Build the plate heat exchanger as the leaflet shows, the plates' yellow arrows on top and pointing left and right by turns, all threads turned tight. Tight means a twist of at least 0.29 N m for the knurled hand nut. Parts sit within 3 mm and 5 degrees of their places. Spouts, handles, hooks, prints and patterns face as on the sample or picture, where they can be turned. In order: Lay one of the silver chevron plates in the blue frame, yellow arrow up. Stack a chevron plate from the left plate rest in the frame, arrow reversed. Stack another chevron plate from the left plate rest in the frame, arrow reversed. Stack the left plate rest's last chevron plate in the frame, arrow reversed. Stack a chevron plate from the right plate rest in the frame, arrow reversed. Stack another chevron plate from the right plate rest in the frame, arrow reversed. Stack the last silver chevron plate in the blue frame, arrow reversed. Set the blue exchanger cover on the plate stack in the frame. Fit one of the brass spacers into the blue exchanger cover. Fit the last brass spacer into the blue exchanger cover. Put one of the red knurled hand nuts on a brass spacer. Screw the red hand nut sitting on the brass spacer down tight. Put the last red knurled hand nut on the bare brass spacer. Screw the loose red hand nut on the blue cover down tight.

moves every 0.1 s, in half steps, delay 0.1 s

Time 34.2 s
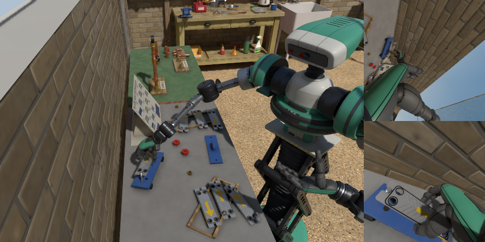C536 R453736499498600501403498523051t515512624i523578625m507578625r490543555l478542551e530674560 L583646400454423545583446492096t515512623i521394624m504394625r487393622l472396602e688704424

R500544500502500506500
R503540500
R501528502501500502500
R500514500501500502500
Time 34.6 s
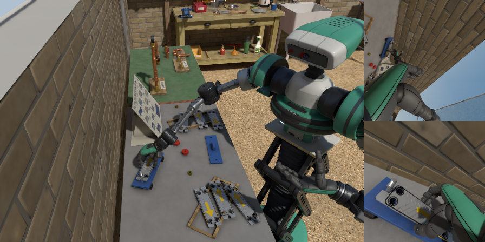C536 R453745499495600503403494523051t514512624i524578625m507578625r490543555l478542551e530676558 L583646400454423545583446492096t515512623i521394624m504394625r487393622l472396602e688704424

R500506500
hold
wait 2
Rt500506500i500497500m500497500
Rt501500500i500500501m500499500
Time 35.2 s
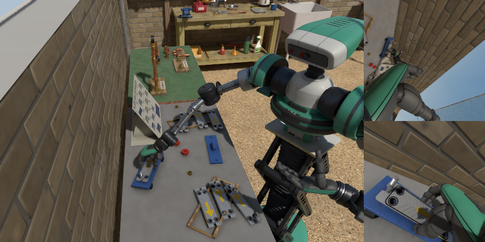C536 R453746499495600503403494523051t514512624i524578625m507578625r490543555l478542551e531677557 L583646400454423545584446492096t515512623i521394624m504394625r487393622l472396602e688704424

Rt500499500i500501500m500501500
Rt500498500i500501500m500502500
Rt500498500i500502499
Rt500497500i500503500m500503500
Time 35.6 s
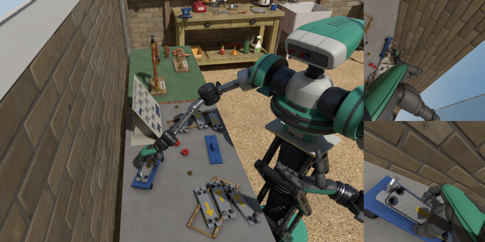C536 R452746499495600503403494523054t514511624i524580625m507580626r490543555l478542551e531677558 L583646400454423545583446492096t515512623i521394624m504394625r487393622l472396602e688704424

Rt500493500i500507500m500507500r500498504l500498503
Rt500492500r500499503l500499503
Rt501493500r500498507l501498506
Rt501494500r500499504l500500503
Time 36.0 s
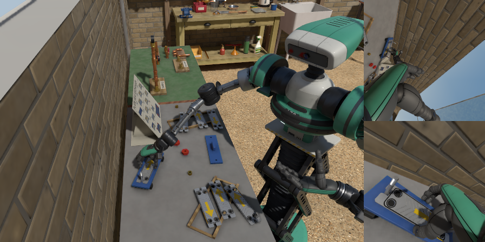C536 R452746499494600503403494523064t514507624i524586625m507586626r490542558l478541553e531677558 L583646400454423545584446492096t515512623i521394624m504394625r487393622l472396602e688704424

Rt501498500l500500503
Rt500501500r500500502l500500502
hold
Rt501502500r500500502
Rt501502500r500500502l501500501
Rt501502500
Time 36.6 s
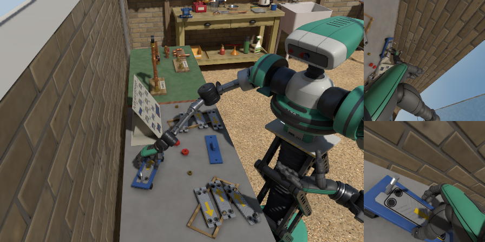C536 R453746499494600503403494523068t515504624i524587625m507587626r490540565l478540558e531677558 L583646400454423545583446492096t515512623i521394624m504394625r487393622l472396602e688704424

R500496500t500502500l500499501
R500488500t500502500r500500501l500499501
R498472501t500502500
R498454501
R500440500
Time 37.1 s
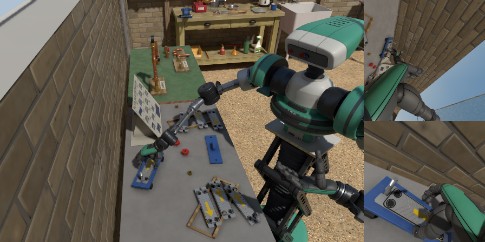C536 R453744499494600503403494523066t515506624i524587625m507587626r490540566l479539560e531677558 L583646400454423545583446492096t515512623i521394624m504394625r487393622l472396602e688704424

R503432500500498500500
R509432498500492500500
R517442492500484500500
R530458486499470498500
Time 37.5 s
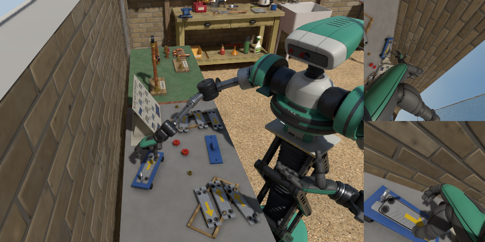C536 R453731499494600503402493521066t515507624i524587625m507587626r490540566l479539560e530672562 L583646400454423545583446492096t515512623i521394624m504394625r487393622l472396602e688704424

R543476480500456497500e507474546
R552490476500446497500
R558496473497440497500
R563500472497436497500
